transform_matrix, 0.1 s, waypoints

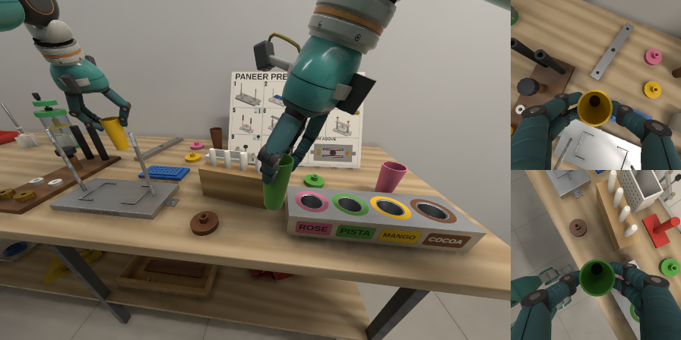R 413 -6 148, 15 28 -95, 88 -48 0, 33, tips 0 -25 145, 12 26 146, -12 25 146. L 614 423 150, 37 12 -92, 31 -95 0, 34, tips 0 25 144, 12 -26 146, -12 -25 146. Base. Head 5 30. Camera 198 8 265, 86 8 -50, 9 -100 0
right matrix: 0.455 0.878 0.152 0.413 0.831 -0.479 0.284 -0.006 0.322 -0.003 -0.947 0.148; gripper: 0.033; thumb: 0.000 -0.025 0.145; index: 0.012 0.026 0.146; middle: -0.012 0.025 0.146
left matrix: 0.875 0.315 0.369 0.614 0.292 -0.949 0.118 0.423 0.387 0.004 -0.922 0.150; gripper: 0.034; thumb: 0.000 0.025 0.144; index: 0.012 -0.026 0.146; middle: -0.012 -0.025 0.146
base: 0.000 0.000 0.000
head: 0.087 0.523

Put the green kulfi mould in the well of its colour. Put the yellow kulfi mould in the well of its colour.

right matrix: 0.621 0.755 0.209 0.439 0.714 -0.655 0.246 -0.097 0.323 -0.003 -0.946 0.163; gripper: 0.018; thumb: 0.000 -0.010 0.140; index: 0.012 0.012 0.143; middle: -0.012 0.013 0.143
left matrix: 0.915 0.120 0.384 0.585 0.112 -0.993 0.043 0.347 0.387 0.003 -0.922 0.196; gripper: 0.019; thumb: 0.000 0.009 0.139; index: 0.012 -0.012 0.142; middle: -0.012 -0.012 0.142
head: 0.086 0.519
